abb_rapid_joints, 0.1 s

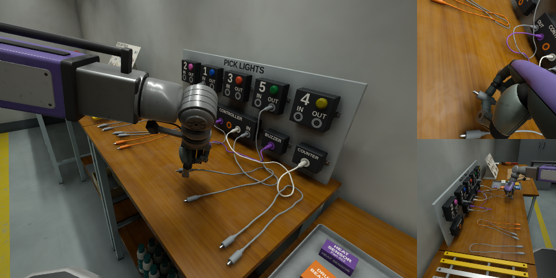R joints 40 82 72 29 -85 -90, 503 -270 49, -14 -6 -99, 67 73 -14, 0, tips 17 37 105, 19 57 102, 7 32 70, -8 28 65, -17 31 57. Torso joints 693. Base. Camera 232 -633 390, 61 65 -46, 75 -66 6
MoveAbsJ [39.9,81.6,71.6,29.3,-84.7,-89.7], vmax, fine, tool0;
g_MoveTo 0.0;
Set_thumb [17.2,37.4,104.5];
Set_index [19.4,56.8,102.1];
Set_middle [6.6,32.1,70.1];
Set_ring [-7.7,28.4,64.5];
Set_little [-16.9,31.2,56.6];
Set_torso [692.5];
Set_base [0.0,0.0,0.0];

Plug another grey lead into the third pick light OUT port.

MoveAbsJ [38.5,83.3,52.5,30.0,-77.0,-74.4], vmax, fine, tool0;
g_MoveTo 0.1;
Set_thumb [21.3,61.8,83.5];
Set_index [24.5,35.5,85.1];
Set_middle [6.6,32.1,70.2];
Set_ring [-7.9,28.2,64.0];
Set_little [-16.2,30.6,58.1];
Set_base [0.1,-0.1,0.0];
